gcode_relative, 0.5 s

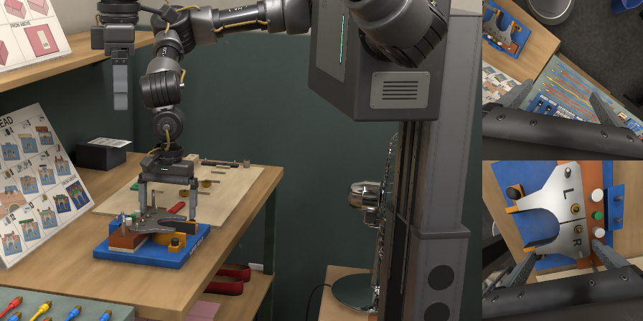R 465 -126 69, 1 1 -100, 92 -40 0, 108. L 572 272 421, 0 0 -100, 0 100 0, 110. Base. Camera 580 1498 665, -17 -95 -28, -99 16 3

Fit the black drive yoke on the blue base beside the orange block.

T1 G91 G1 X-20.5 Y-74.3 Z51.1 A0.1 B0.3 C-10.7 S108.5
